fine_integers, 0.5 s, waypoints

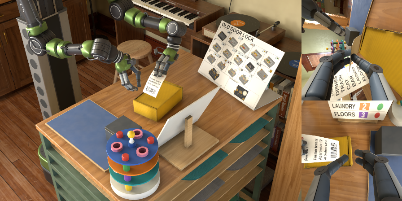R 604 -67 172, 50 6 -86, 7 -100 -3, 15, tips 0 -17 145, 12 15 147, -12 16 147. L 632 64 174, 14 -90 -40, -6 40 -91, 0, tips 0 5 145, 12 -7 146, -12 -8 146. Base. Camera 1597 -1097 1160, -53 60 -60, 77 64 -4
60403,-6661,17153,-29854,-878,-8100,1540,0,-1684,14540,1152,1544,14661,-1151,1589,14685,63162,6403,17434,-2043,25544,-16638,0,0,497,14518,1151,-734,14598,-1152,-769,14620,0,0,0

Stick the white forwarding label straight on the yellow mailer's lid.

64006,-6065,15857,-26343,2345,-1407,1530,0,-1655,14547,1152,1554,14657,-1152,1599,14681,63268,6285,17179,-1623,25865,-15460,0,0,-654,13943,1152,177,14191,-1151,189,14166,0,-14,-2
